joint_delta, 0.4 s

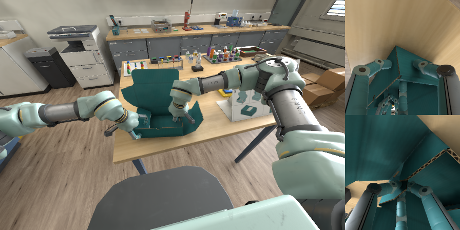R joints 99 31 -108 112 -134 88 153, 526 -124 47, 34 -2 -94, 5 100 0, 0, tips 0 -10 145, 1 5 145, -7 1 145. L joints 88 37 -92 121 -135 86 118, 480 79 55, 30 -24 -92, 58 82 -3, 53, tips 0 34 146, 29 -17 145, -32 -17 145. Torso joints 325. Base. Head -11 46. Camera 104 -15 511, 68 -14 -72, -19 -98 0

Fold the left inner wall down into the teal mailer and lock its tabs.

R498500501498502497497527t500522486i475482476m529486476 L520462455493464547500483t500497499i498503500m503501500 B500500500
